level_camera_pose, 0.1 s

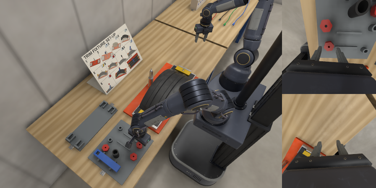R 414 874 1122, 0 100 0, 99 0 15, 50. L -14 991 410, 0 100 0, -78 0 63, 49. Base. Camera 1046, -1 80 60, 100 1 0
R604719531500600500599500515050 L496748353500600500422500563049 B500500500

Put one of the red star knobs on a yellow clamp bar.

L497752353500600500421500561049
